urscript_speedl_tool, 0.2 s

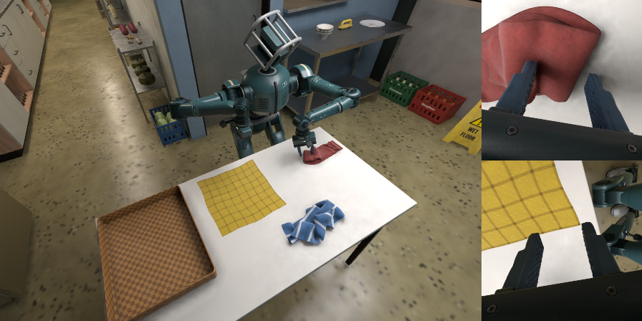R -18 739 812, -1 100 2, -37 -2 93, 42. L 319 868 871, 29 96 -2, -95 29 7, 52. Base. Camera 1700, -3 72 69, 100 4 0

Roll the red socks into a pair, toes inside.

speedl(in_tool([0.000, 0.000, 0.000, 0.00, 0.00, 0.00]), a=5) # right
rq_move(157) # right
speedl(in_tool([-0.004, 0.003, 0.028, 0.00, -0.01, -0.02]), a=5) # left
rq_move(134) # left
set_base([0.000, 0.000, 0.00])
